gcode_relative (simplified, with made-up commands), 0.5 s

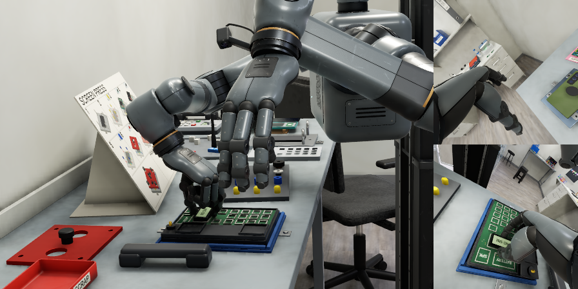R 379 141 39, 4 -11 -99, -90 43 -8, 12, tips 17 27 124, 25 67 125, 6 44 69, -13 41 62. L 283 597 248, -2 2 -100, -39 -92 -1, 96, tips 17 13 122, 29 -106 123, 6 -107 125, -18 -107 121. Base. Camera 297 1381 460, 4 -97 -23, -100 -2 -6

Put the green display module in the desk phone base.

T1 G91 G1 X-0.3 Y1.1 Z-0.3 A0.0 B0.0 C0.0 S12.0
T1 M100 (thumb) -1.5 -4.9 0.8
T1 M100 (index) -0.1 5.1 0.8
